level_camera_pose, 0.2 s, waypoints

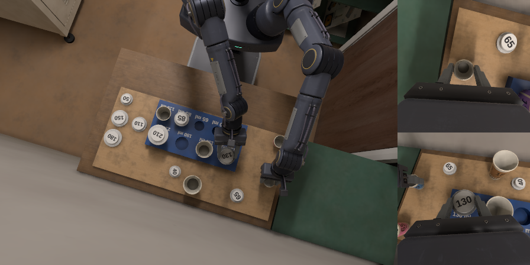R 113 1016 71, -3 78 -63, -100 -1 3, 53. L 285 1068 -31, -5 94 -34, -99 0 16, 49. Base. Camera 1119, 0 99 15, 100 0 0
R528754268497578437400499503053 L571767242495594466401500516049 B500500500

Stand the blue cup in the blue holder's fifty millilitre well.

R528757268498578437400500503058 L571767242494594466401500517046
